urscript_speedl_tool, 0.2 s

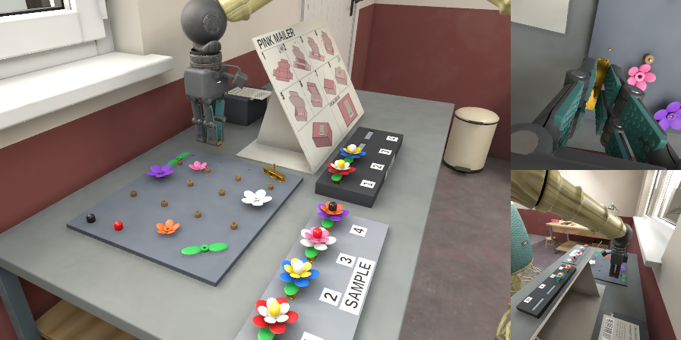R -96 338 787, 0 100 -1, -52 -1 -85, 12. Base. Camera 404, 0 48 88, 100 -1 0

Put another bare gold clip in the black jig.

speedl(in_tool([0.053, 0.002, -0.128, 0.00, 0.00, 0.00]), a=5)
rq_move(235)
set_base([0.000, 0.000, 0.00])
